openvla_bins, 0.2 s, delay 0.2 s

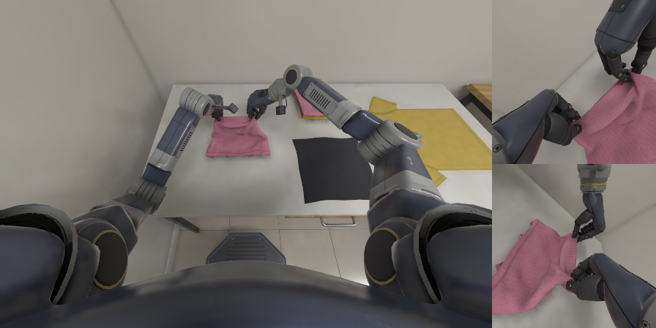R 43 -201 696, 0 35 94, -97 -23 8, 0, tips 20 46 124, 20 63 126, 5 55 127, -12 50 122, -28 52 109. L -113 -201 697, 0 35 94, -14 93 -35, 0, tips 14 -35 124, 22 -50 126, 2 -49 126, -13 -47 122, -28 -49 109. Base. Head 0 60. Camera 1409, 0 -50 -87

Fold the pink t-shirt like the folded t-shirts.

128 130 138 125 129 129 0 128 128 128 128 128 128 128 128 128 128 128 128 128 128 128 128 131 138 124 128 128 0 128 128 128 128 128 128 128 128 128 128 128 128 128 128 128 128 128 128 128 128
